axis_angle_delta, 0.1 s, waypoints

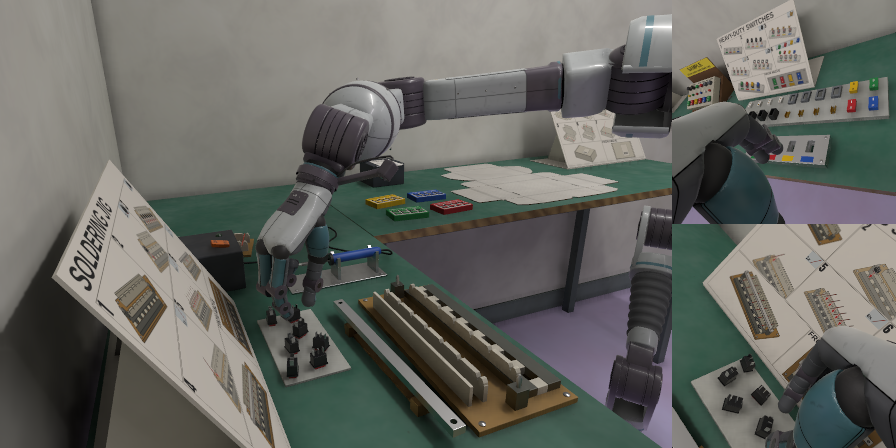R 768 -589 859, 0 0 -100, 98 -19 0, 11, tips 22 36 153, 23 80 154, 9 54 93. L 718 -22 1033, 0 0 -100, -100 0 0, 119, tips 22 14 152, 30 -130 154, 6 -130 154. Camera 1232 -228 1174, -80 -50 -32, -52 85 -3

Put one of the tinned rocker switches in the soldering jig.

right position: 0.5 0.5 -2.0; rotation: -0.23 -0.91 -0.35 0.5; gripper: 1.1; thumb: 0.0 0.0 0.0; index: -0.1 0.0 -0.1; middle: 0.0 -0.1 0.0
left position: 0.0 0.0 0.0
